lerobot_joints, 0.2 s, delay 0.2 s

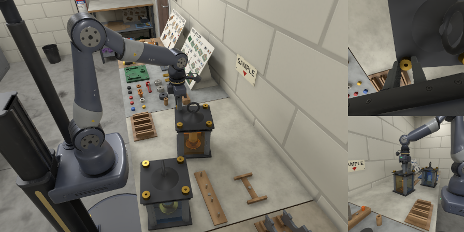R joints -15 21 93 0 66 16, 445 104 1054, 0 0 -100, -2 -100 0, 23. Torso joints 535. Base. Camera 257 -685 1652, 16 76 -63, 97 -24 -5
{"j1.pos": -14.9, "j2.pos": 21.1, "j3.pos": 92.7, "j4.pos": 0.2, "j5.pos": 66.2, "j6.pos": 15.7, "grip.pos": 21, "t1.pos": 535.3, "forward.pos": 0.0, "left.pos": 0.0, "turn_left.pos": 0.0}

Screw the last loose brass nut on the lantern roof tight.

{"j1.pos": -14.9, "j2.pos": 21.2, "j3.pos": 92.9, "j4.pos": 0.1, "j5.pos": 65.9, "j6.pos": 68.4, "grip.pos": 0, "t1.pos": 535.2, "forward.pos": 0.1, "left.pos": 0.0, "turn_left.pos": 0.0}
